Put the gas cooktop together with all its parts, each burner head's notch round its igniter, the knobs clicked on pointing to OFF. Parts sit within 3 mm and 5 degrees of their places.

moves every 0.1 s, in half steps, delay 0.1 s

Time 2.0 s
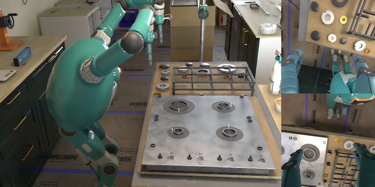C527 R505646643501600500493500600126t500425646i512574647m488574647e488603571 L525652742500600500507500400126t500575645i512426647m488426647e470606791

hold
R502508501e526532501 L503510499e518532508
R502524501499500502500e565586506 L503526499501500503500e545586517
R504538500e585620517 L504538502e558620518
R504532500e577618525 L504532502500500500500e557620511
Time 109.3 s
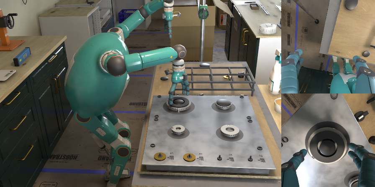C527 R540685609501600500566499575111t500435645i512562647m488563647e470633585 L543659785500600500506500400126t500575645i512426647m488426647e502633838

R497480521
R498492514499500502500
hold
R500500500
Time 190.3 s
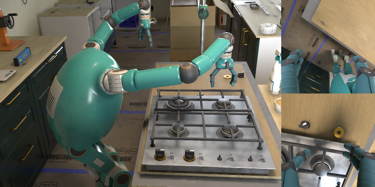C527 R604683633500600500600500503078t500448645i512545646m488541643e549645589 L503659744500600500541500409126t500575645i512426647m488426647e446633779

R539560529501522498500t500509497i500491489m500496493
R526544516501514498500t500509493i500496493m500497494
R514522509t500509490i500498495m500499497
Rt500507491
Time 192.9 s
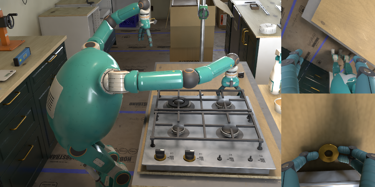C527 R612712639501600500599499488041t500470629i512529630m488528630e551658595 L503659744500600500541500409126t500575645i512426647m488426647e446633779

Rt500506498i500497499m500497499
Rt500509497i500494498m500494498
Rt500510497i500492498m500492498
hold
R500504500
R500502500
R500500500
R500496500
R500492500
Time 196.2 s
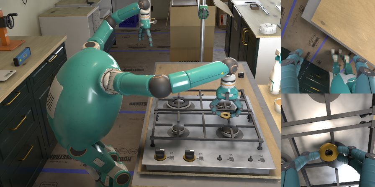C527 R584686550500600500598500478039t500472630i512528630m488528630e511635533 L503659744500600500541500409126t500575645i512426647m488426647e446633779

R469498400500504500500e450486479
R469498402e457490482
R467498401500502500500e463492485
R468500399500504500500
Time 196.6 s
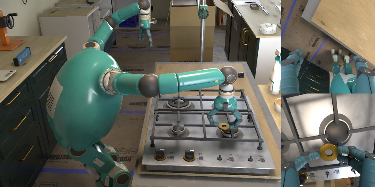C527 R577685528500600501597500476039t500472630i512528630m488528630e502633529 L503659744500600500541500409126t500575645i512426647m488426647e446633779

R469500400498504499500
R469506402497504501500
R470512404499504502500
R473520417
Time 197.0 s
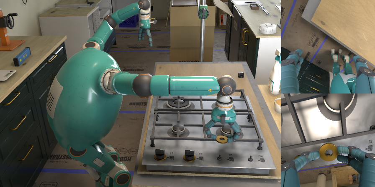C527 R570687507500600501596500473039t500472630i512528630m488528630e499632528 L503659744500600500541500409126t500575645i512426647m488426647e446633779

R477526430498502499500
R483522450498502499500
R490514469
R496506485
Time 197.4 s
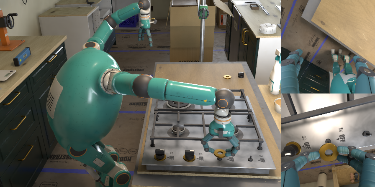C527 R566691495500600500596500472039t500472630i512528630m488528630e499633528 L503659744500600500541500409126t500575645i512426647m488426647e446633779

hold
hold
hold
hold
R504504515
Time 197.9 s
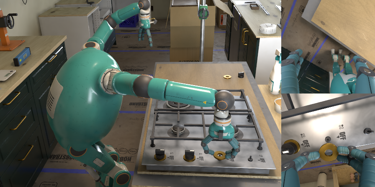C527 R566692495500600500596500472039t500472630i512528630m488528630e499633528 L503659744500600500541500409126t500575645i512426647m488426647e446633779

R507508528501500498500
R507514528
R505520522
R503526512
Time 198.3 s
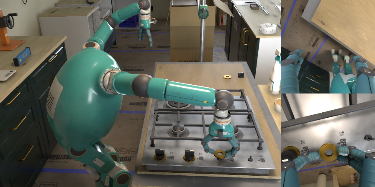C527 R568695500501600500596499472039t500472630i512528630m488528630e498632528 L503659744500600500541500409126t500575645i512426647m488426647e446633779

R501526503
R498524499
R500518500
R500510500
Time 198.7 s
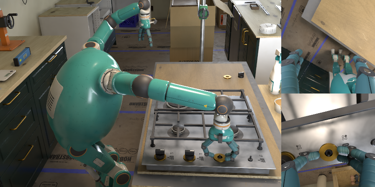C527 R568700501501600500596499472039t500472630i512528630m488528630e498633528 L503659744500600500541500409126t500575645i512426647m488426647e446633779

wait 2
Rt500505498i500496499m500496499
R500500500t500501500i500499500m500499500
R500498500t500498500i500502500m500502500
R500494500t500497500i500503500m500503500
R502480501t500495500i500505501m500505501
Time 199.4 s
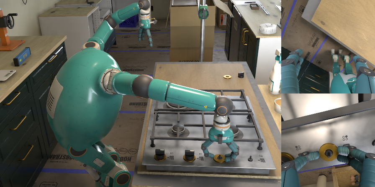C527 R568700501501600500596499472042t500470630i512529630m488529630e498632528 L503659744500600500541500409126t500575645i512426647m488426647e446633779

R506462505i500503501m500503501
R529450527
R553446551
R570458568
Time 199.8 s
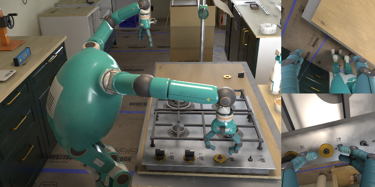C527 R574690506501600500596499472048t500467630i512532631m488532631e502633529 L503659744500600500541500409126t500575645i512426647m488426647e446633779

R578472574
R582486576
R578496574
R561500559
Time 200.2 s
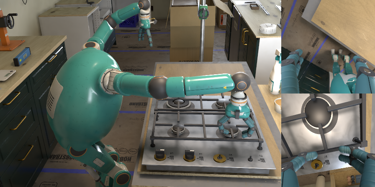C527 R591685523501600501596499472048t500467630i512532631m488532631e518639537 L503659744500600500541500409126t500575645i512426647m488426647e446633779

R540498538
R518498517
R506500505500500500500
hold
